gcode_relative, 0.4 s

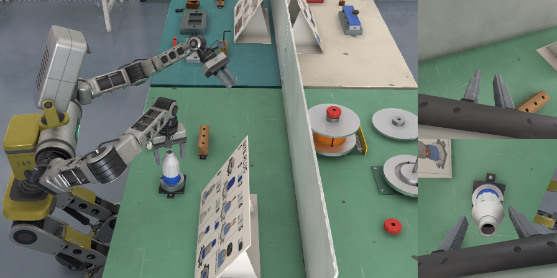R 424 -130 129, 0 0 -100, -98 -22 0, 75. L 680 212 181, 57 -59 -57, -72 -70 0, 23. Base. Camera 442 -1343 1214, 7 76 -64, 99 -11 -2

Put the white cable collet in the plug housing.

T1 G91 G1 X-6.6 Y15.1 Z47.7 A0.2 B-0.2 C33.3 S74.5
